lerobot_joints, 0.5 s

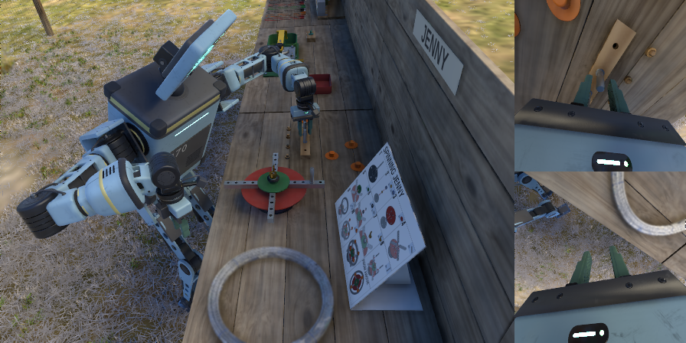R joints 138 69 -95 122 -75 99 -22, 402 -327 1047, 0 -1 -100, 97 -25 0, 34. L joints 136 89 -113 124 89 -87 -9, 366 429 924, 0 -1 -100, -70 -71 0, 30. Torso joints 413. Base. Camera 1047 -766 1811, -49 61 -62, 82 57 -8
{"right_j1.pos": 138.3, "right_j2.pos": 69.1, "right_j3.pos": -95.1, "right_j4.pos": 121.8, "right_j5.pos": -75.1, "right_j6.pos": 99.3, "right_j7.pos": -21.7, "right_grip.pos": 31, "left_j1.pos": 136.1, "left_j2.pos": 88.8, "left_j3.pos": -112.8, "left_j4.pos": 124.2, "left_j5.pos": 89.1, "left_j6.pos": -87.2, "left_j7.pos": -9.2, "left_grip.pos": 27, "t1.pos": 412.6, "forward.pos": 0.0, "left.pos": 0.0, "turn_left.pos": 0.0}

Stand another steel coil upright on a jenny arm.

{"right_j1.pos": 138.3, "right_j2.pos": 69.1, "right_j3.pos": -95.1, "right_j4.pos": 121.8, "right_j5.pos": -75.1, "right_j6.pos": 99.3, "right_j7.pos": -21.8, "right_grip.pos": 31, "left_j1.pos": 136.5, "left_j2.pos": 88.9, "left_j3.pos": -112.0, "left_j4.pos": 124.2, "left_j5.pos": 89.8, "left_j6.pos": -88.1, "left_j7.pos": -9.2, "left_grip.pos": 0, "t1.pos": 412.6, "forward.pos": 0.0, "left.pos": 0.0, "turn_left.pos": 0.0}
